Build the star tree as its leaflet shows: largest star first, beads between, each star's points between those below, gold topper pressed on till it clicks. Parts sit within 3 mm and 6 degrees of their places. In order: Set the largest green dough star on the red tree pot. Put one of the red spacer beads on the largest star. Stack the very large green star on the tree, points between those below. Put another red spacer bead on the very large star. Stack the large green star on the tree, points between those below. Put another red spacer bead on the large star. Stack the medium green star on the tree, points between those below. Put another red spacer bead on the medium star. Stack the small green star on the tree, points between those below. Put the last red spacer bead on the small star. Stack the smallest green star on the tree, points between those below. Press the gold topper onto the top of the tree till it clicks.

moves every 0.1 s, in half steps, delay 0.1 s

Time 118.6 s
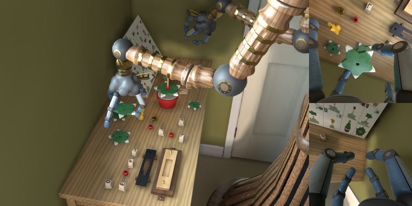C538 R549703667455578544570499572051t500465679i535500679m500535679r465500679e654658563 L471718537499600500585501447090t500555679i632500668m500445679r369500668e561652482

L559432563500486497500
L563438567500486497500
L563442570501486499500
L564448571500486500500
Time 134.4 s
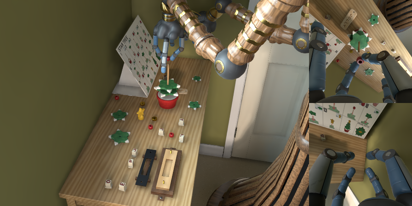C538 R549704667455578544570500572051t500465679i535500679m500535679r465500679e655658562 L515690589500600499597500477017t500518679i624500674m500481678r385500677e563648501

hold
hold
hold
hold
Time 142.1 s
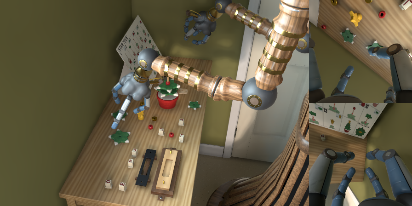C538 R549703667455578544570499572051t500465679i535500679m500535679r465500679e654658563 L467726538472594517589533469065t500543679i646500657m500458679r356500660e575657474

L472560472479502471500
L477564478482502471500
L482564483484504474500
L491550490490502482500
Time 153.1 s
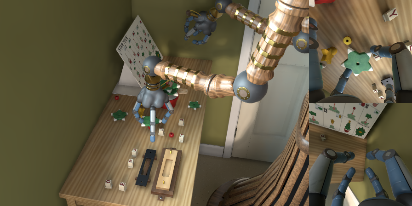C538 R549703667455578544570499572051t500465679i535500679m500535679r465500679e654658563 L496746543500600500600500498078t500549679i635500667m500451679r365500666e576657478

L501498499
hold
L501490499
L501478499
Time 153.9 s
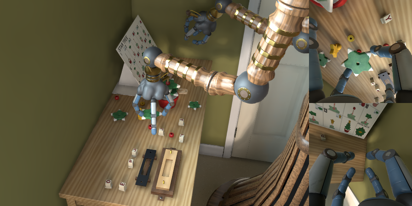C538 R549703667455578544570499572051t500465679i535500679m500535679r465500679e654658563 L497731545500600501600500505077t500548679i635500667m500451679r365500666e577657477

L502402536504472496500
L502402544510470493500
L500402545519474491500
L503404543528486489500
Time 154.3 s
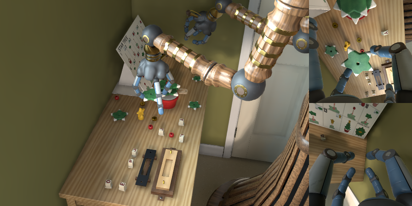C538 R549704667455578544570499572051t500465679i535500679m500535679r465500679e654658563 L497710555502600509596495526077t500548679i635500667m500452679r365500667e574656481

L510406544530498489500
L520410549529506487500
L534424558518506490500
L547444573497500497500
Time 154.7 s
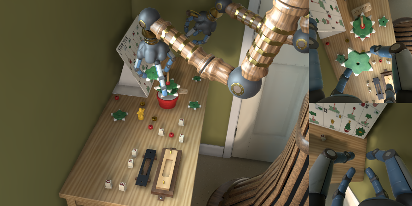C538 R549703667455578544570499572051t500465679i535500679m500535679r465500679e655658563 L500693565509596527596484524076t500548679i635500667m500453679r365500667e572655482

L554468581483492505500
L554490575474486507500
L550504568470484508500t500496499
L545510562470482508500
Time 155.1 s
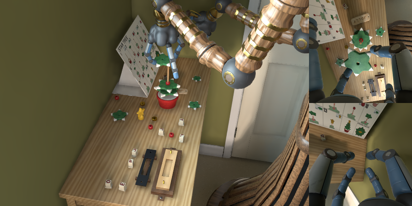C538 R549703667455578544570499572051t500465679i535500679m500535679r465500679e654658563 L512688583504599510594493534076t500548679i635500667m500453679r365500667e568651495

L534516547477486507500
L520522525
L508518509
L504508499501500501500
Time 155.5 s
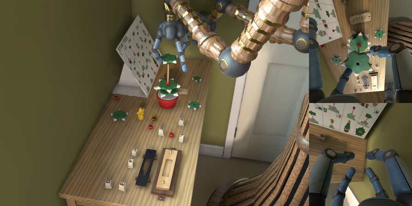C538 R549704667455578544570500572051t500465679i535500679m500535679r465500679e655658563 L517692590500600499591500541075t500548679i635500667m500453679r365500667e567648503

hold
hold
hold
L499510499501500499500
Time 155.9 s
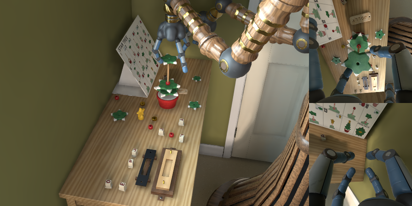C538 R549703667455578544570499572051t500465679i535500679m500535679r465500679e655658563 L517693590500600500591501541075t500547679i635500667m500453679r365500667e567649502

L497522497
L499524496
L502518496
L502514496
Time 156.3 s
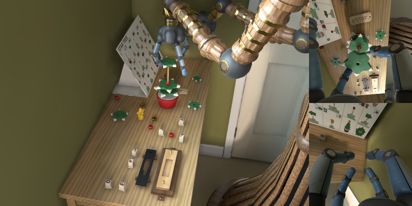C538 R549703667455578544570499572051t500465679i535500679m500535679r465500679e655658563 L517698590500600500591500541075t500547679i635500667m500453679r365500667e568649501

L500510497501498501500
hold
hold
hold
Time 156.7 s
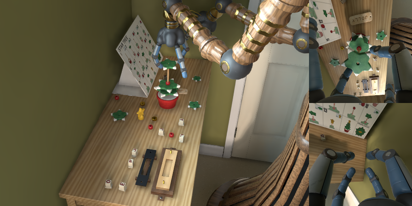C538 R549703667455578544570499572051t500465679i535500679m500535679r465500679e655658563 L517699590500600500591500541074t500547679i635500667m500453679r365500667e568649501

hold
hold
hold
L502496496
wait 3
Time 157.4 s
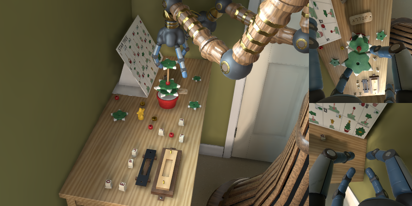C538 R549703667455578544570499572051t500465679i535500679m500535679r465500679e655658563 L517699590500600500591500541074t500547679i635500667m500453679r365500667e568649501

L500512497
L500526497
L502536496
L502544496
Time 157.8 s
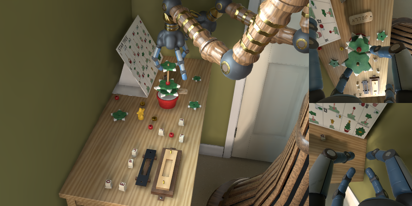C538 R549703667455578544570499572051t500465679i535500679m500535679r465500679e655658563 L517704590500600500591500541074t500547679i635500667m500454679r365500667e569650500

L500548497
L500548497
L502548496
L502546496t500498500
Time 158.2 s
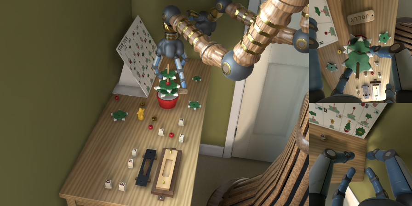C538 R549703667455578544570499572051t500465679i535500679m500535679r465500679e655658563 L517715590500600500591500541074t500547679i635500667m500454679r365500667e569650500

L502536496
L500526497
L502512496t500497499m500504499
L500502497
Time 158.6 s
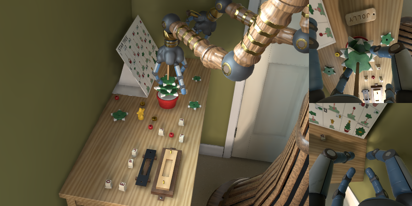C538 R549703667455578544570499572051t500465679i535500679m500535679r465500679e655658563 L517722590500600500591500541074t500547679i635500667m500454679r365500667e569650499

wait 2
Lm499502499
Lt500499500m500501500
Lt500501500m500499500
Lt500502500m500498500
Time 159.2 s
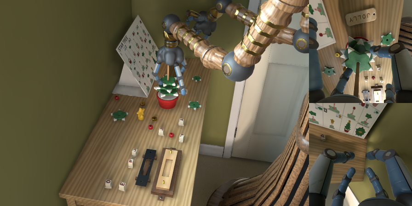C538 R549703667455578544570499572051t500465679i535500679m500535679r465500679e655658563 L517722590500600500591500541074t500547679i635500667m500454679r365500667e569650499

Lt500502500m500498500
Lt500502500m500497500
Lt500505500i502500499m500494500r498500499
Lt500506500i506500495m500493500r494500495
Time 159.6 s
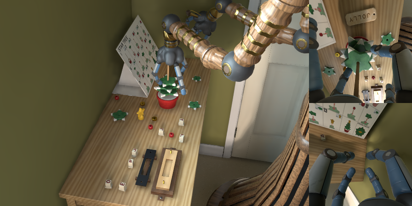C538 R549703667455578544570499572051t500465679i535500679m500535679r465500679e655658563 L517722590500600500591500541081t500551679i635500666m500450679r364500666e569650499

Lt500504500i508500493r492500494
Li505500496
Li508500493r493500494
hold
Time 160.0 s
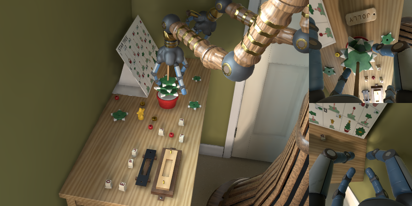C538 R549703667455578544570499572051t500465679i535500679m500535679r465500679e655658563 L517722590500600500591500541091t500555679i640500663m500445679r358500662e569650499

Lr495500496
Li505500496
hold
L503496497t500496499m500503500
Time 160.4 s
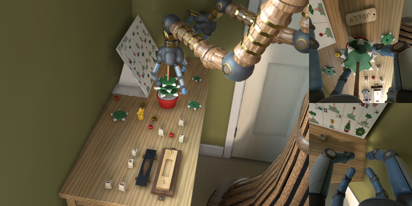C538 R549703667455578544570499572051t500465679i535500679m500535679r465500679e655658563 L517722590500600500591500541091t500555679i644500659m500445679r354500658e569650499

L503484497t500491499m500508500
R502496496 L500466497t500487500m500512500
R506488489 L500436497t500489500m500512500
R512478478 L500412497t500497500m500504500
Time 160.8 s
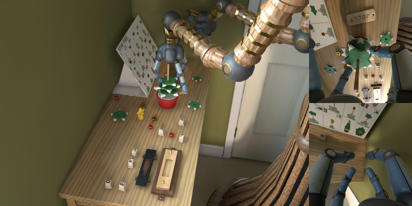C538 R549703666455578544570500572051t500465679i535500679m500535679r465500679e655658562 L517714590500600501591500541068t500543679i646500658m500455679r354500657e570650499

R514466453497496500500 L499398496t500493498i498500502m500511497r503500502
R511458428494490500500e520496468 L494398487499502499500t500498500i500500499m500502500r501500500
R500462411492486500500 L472422460497508505500t500497499i499500500m500505499
R490472402492482500500 L448452431497514511500t500488495i497500502m500517493r503500503
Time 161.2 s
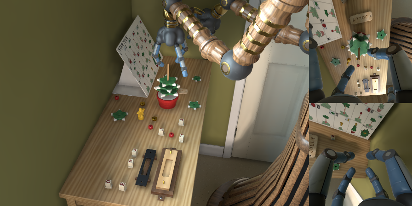C538 R552696655453579540566502575051t500465679i535500679m500535679r465500679e659658557 L515695588499600501592501540058t500539678i644500659m500461678r356500659e568650500

R478480398490480501500 L438474416495518515500t500499500i503500497m500501500r498500499
R471488397489482499500 L435484413495520518500t500492498i503500497m500511496r502500502
R470494398489482499500 L435492413493522519500t500506504i507500494m500491505r498500498
R469498399489480499500 L435494413493522519500t500499500i505500496m500503500r501500501
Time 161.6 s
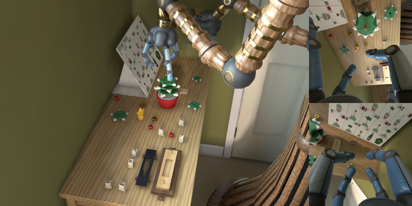C538 R546692633449581527555507583051t500465679i535500679m500535679r465500679e664656552 L501690571487599500596513526042t500532676i640500663m500470675r356500659e569652492

R466500402490480501500 L435496413495522521500t500506502m500492503r498500498
R464504403490480501500 L434500412495520521500t500503501i504500497m500495502
R463508402487480501500 L434502412495520521500
R461510403487482501500 L434504412495522521500r499500499
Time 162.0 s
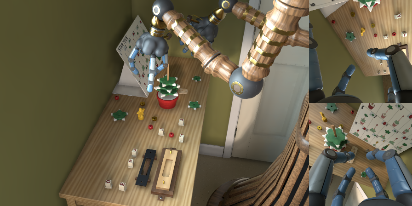C538 R538693608445583511541515590051t500465679i535500679m500535679r465500679e666656552 L485689550471596500595529508055t500538679i645500659m500463679r355500658e575656480

R458514406490482501500 L435506413495522521500
R458516409490480501500 L437506412495522521500
R458518409487480501500 L437508412496522522500
R457522410487480501500 L435510413497520521500
